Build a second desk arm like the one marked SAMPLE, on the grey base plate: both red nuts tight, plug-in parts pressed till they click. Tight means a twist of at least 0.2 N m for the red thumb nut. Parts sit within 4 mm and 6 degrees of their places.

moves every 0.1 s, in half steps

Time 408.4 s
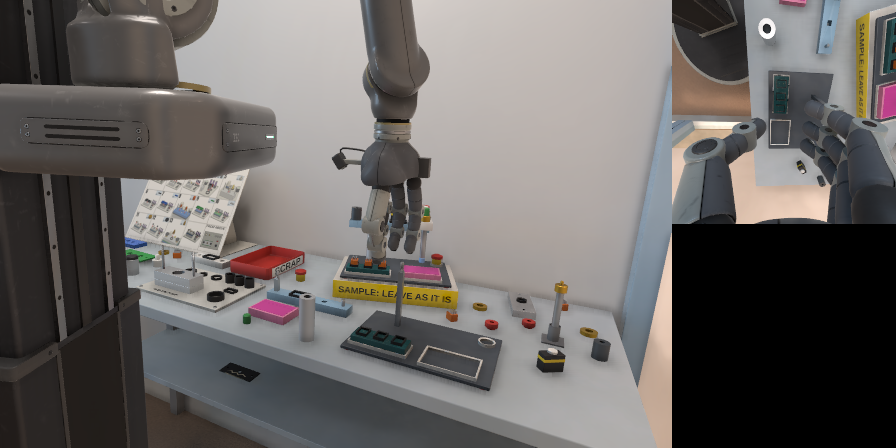C513 R521552423502600506545494589049t500463675i530535678m500535678r470536678e489391400

hold
Rt500498501i500501500
Rt500491504i500512502m500508503r500512502
Rt500474506i500537503m500525505r500538503
Rt500456503i500561496m500541503r500561496
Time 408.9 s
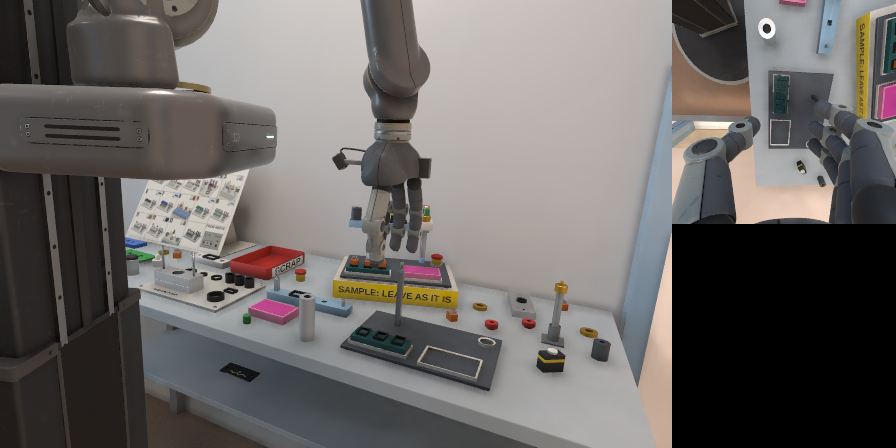C513 R521552423502600506546494589079t500449680i530558682m500551682r470559682e489391401

Rt500455498i500570481m500541498r500570481
Rt500466494i500553477m500532495r500553477
Rt500482495
Rt500491497i500513490r500513490
hold
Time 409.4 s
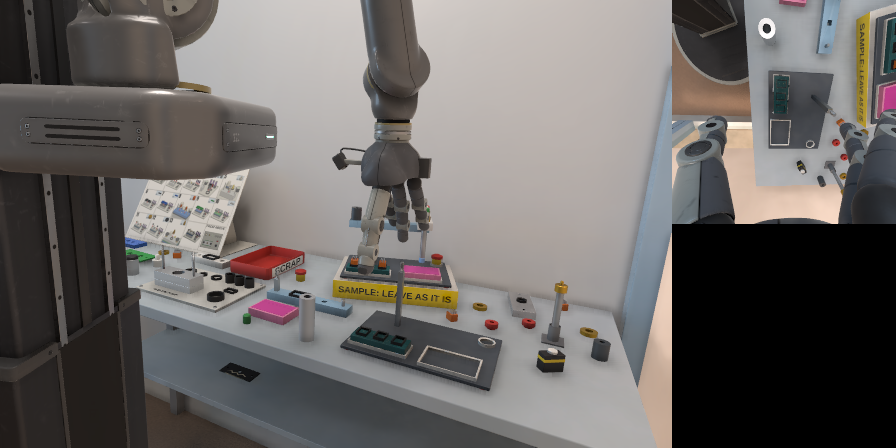C513 R521552423502600506546494589152t500408676i530623658m500590678r470624658e489391401

R502496502500502500500t500502499m500496500
R509484506500514500500t500511500m500488500
R519474517500528500500t500511500
R538476534500546500500t500510499m500490499
R557484549500562500500t500508499m500490499
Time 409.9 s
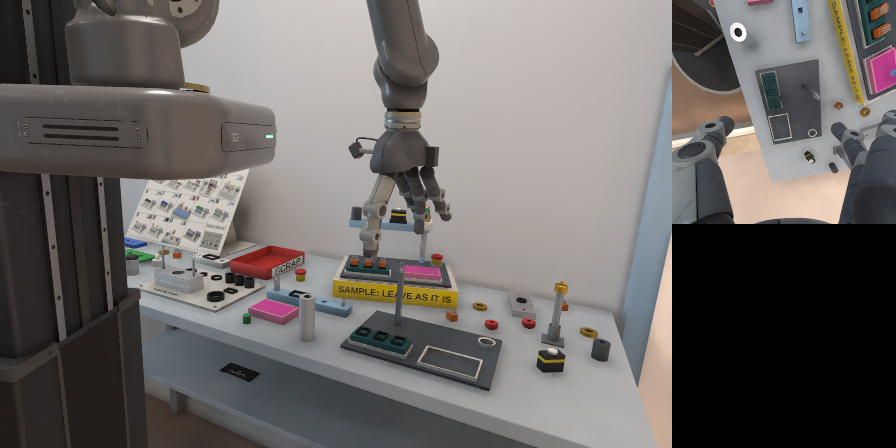C513 R528547429504600505569494572132t500420676i530625657m500576678r470625657e485390403

R571494559498566500500t500507500m500489500
R576500564498566498500t500507500m500488500
R579506565500566498500t500507500m500488500
R579514565502566498500t500507500m500488500
R579530565502566498500t500508499m500488500
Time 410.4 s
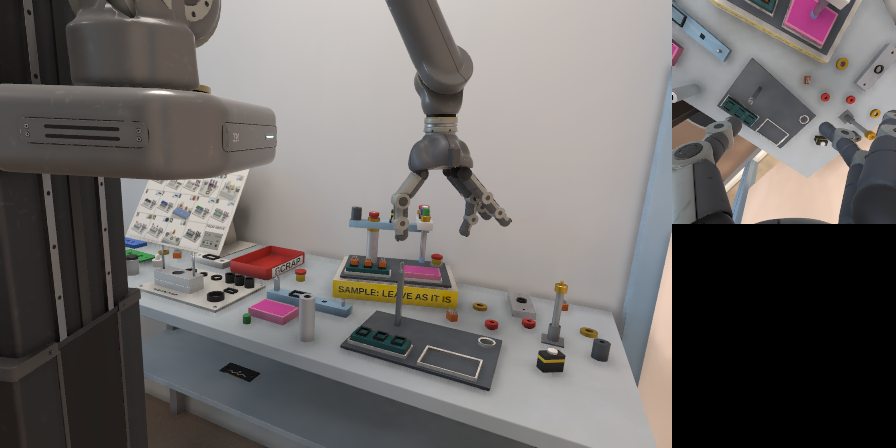C513 R549549447506600501599494515104t500430676i530625657m500558678r470625657e486401422

R574544562500564498500t500508499m500488500
R562566552499560496500t500509500m500488500
R548588540501552496500t500509500m500488500e524598565
R531602525501538496500t500510500m500488500e527596550
R519606513502526498500t500510500m500488500e529588536
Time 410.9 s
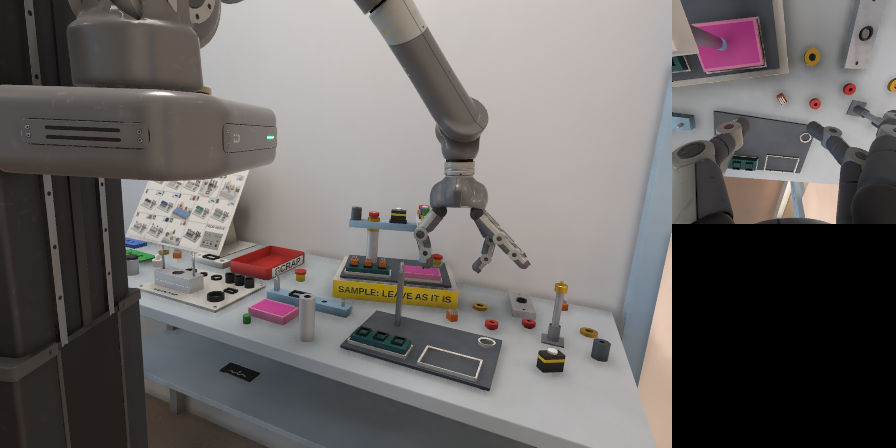C513 R563572459506600496594493466074t500443676i530625657m500540678r470625657e493428442

R509592505504514497500t500510500m500488500
R502570500t500511500m500489500
R499542496t500512500m500495500
R499520496t500512500m500496500
R500508498t500512500
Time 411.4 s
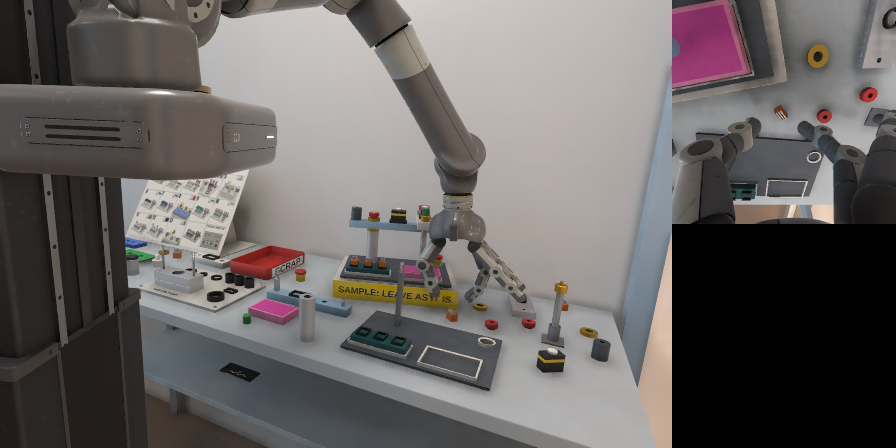C513 R564585459507600497592493462047t500458676i530625657m500529678r470625657e498440445

Rt500512500
Rt500502499m500497499
Rt500507498i500498502m500487496r500497502
Rt500502500i500500499m500499500r500499500
Rt500508499i500498501m500493498r500499501
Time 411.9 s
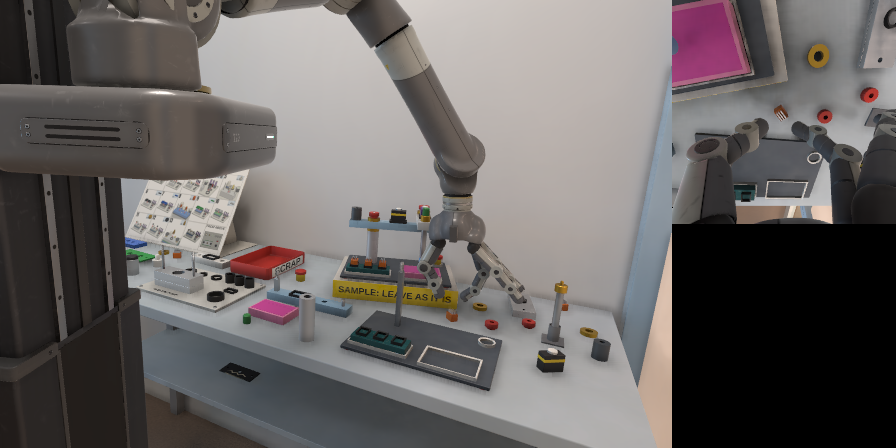C513 R564586459507600498592493463030t500467675i530623658m500520676r470622659e498440445

Rt500501501i500501499m500507502r500502498
Rt500502501
R500500500500504500500i500503497m500507502
R500500500500516500500t500501500i500505496r500505496
R500500500500530500500r500505496
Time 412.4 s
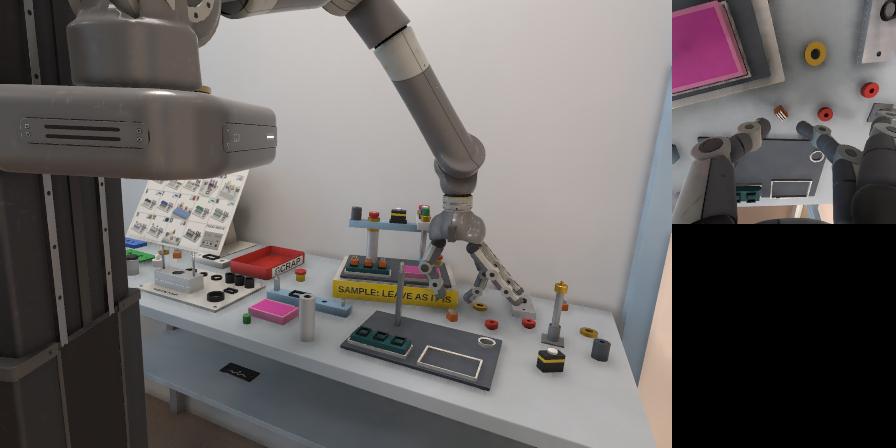C513 R564586459507600497589493455034t500470676i530621660m500527678r470621660e498441445

R500500500500544500500
R500500502500556500500
R500500502498560500500
R500500500498558500500
R500500500500548500500
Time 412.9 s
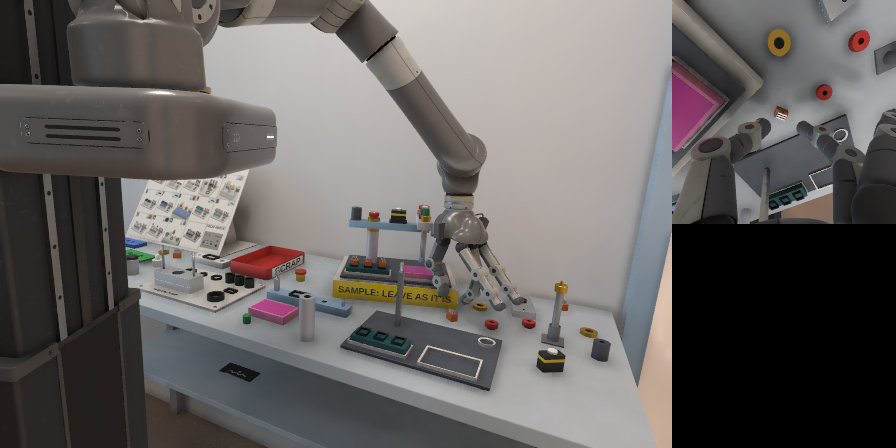C513 R564586459504600493553492416034t500470676i530624658m500528678r470625657e492447451

R500500500500534500500
R500500500500520500500
R500500500500510500500
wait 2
R500500498500500500500
hold
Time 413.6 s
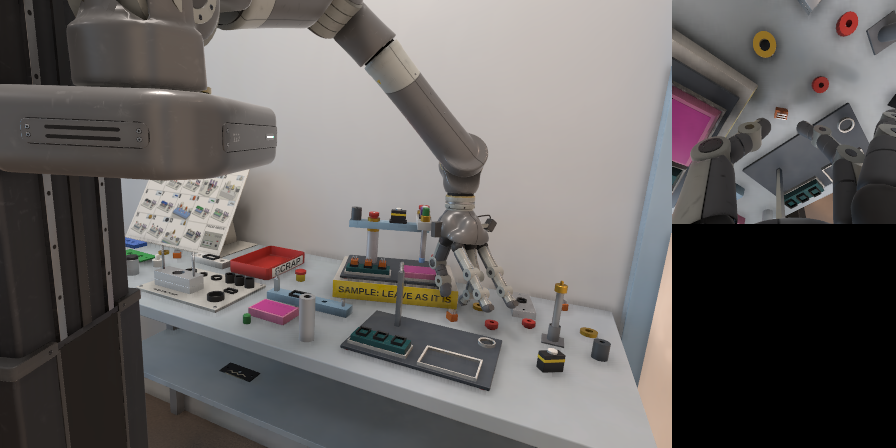C513 R564586459503600493540493409034t500470676i530624658m500528678r470625657e491449452

hold
R500518500
R500536500500498498500
R500544500
R500540500t500503500i500501499m500497500
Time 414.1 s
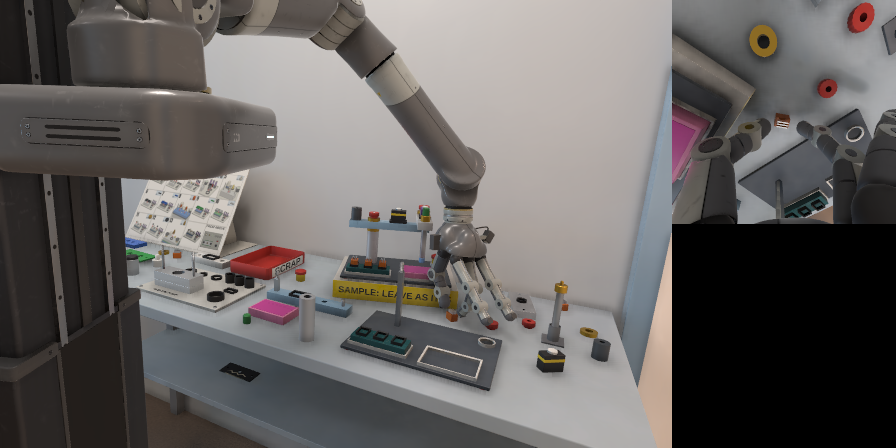C513 R564592459503600493541492409034t500470676i530624658m500528678r470625657e493454452

R500528498t500503499m500494498r500499501
R500518498t500503500m500497500r500500499
Rt500504499i500501499m500494498r500499501
Rt500508498i500498502m500488496r500496504
Rt500515495i500495504m500478491r500493506
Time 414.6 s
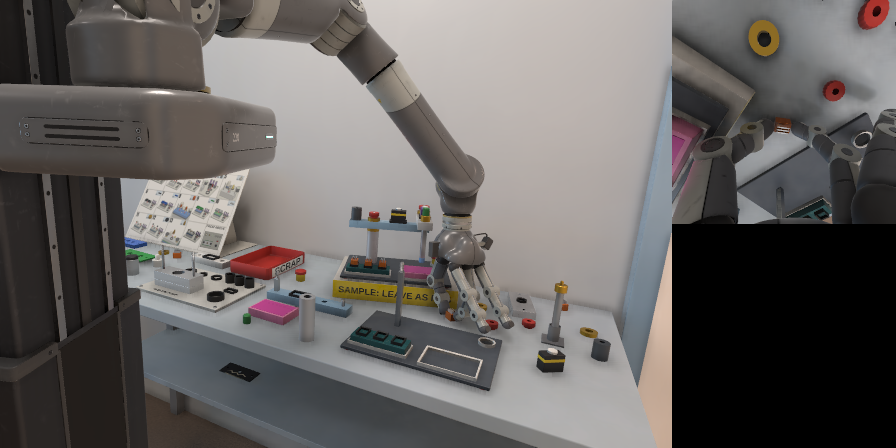C513 R564596459503600494541493409019t500475674i530621660m500518675r470623659e494456452

Rt500519493i500492506m500474489
Rt500518494i500492506r500492506
R501498496t500518494i500494504m500477490r500492506
R501488496i500498501r500492506
R500468500m500476490r500492505
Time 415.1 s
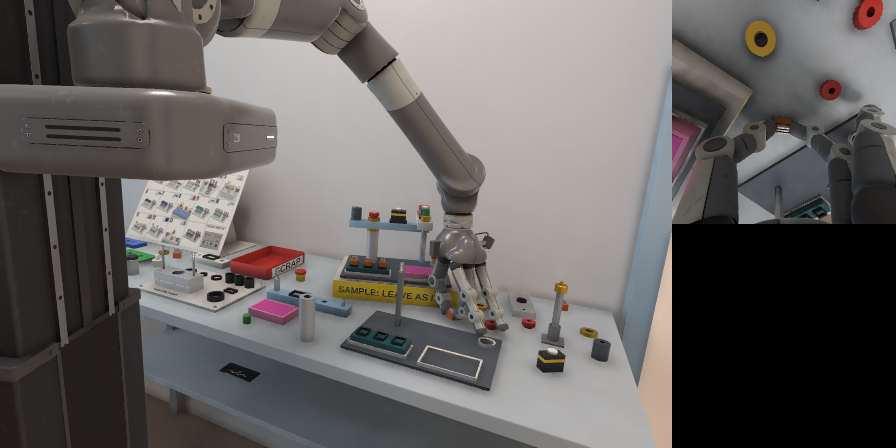C513 R564596459503600493541492409016t500477674i530606672m500517675r470612667e494455452

R498444502i500503498m500476489r500492505e482462501
R498448500500500500500r500493504e482466501
R500474498i500504497m500475489r500493504
hold
R502500500r500495502
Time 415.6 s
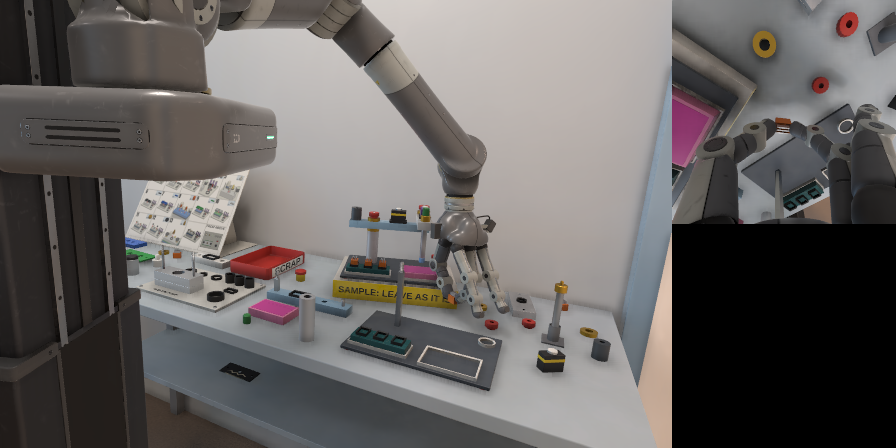C513 R564586459504600493541492409016t500477674i530603673m500517676r470601674e491449452

hold
R498482498500502500500r500497501
R493452495500506500500r500496501
R475426486500514500500
R450410470500526500500
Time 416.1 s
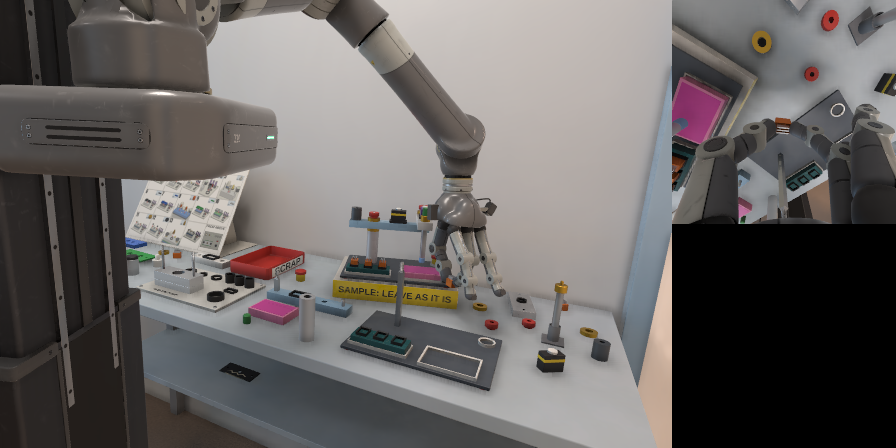C513 R560574456503600493533493406016t500477674i530602674m500517676r470594676e487441452

R429410456500534500500
R416420448498536500500
R409432443498536500500e419428488
R402440440498536502500
R398454439498538502500
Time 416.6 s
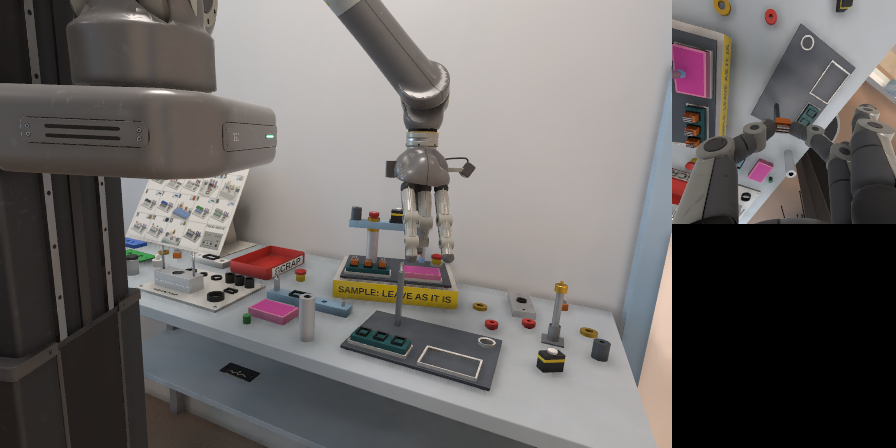C513 R535554441502600493499493400016t500477674i530602674m500517676r470594676e466417447

R395472435498542502500
R404510440498540502500
R422560451498536500500
R447598467498528500500e517556540
R473618483498518502500e543580549
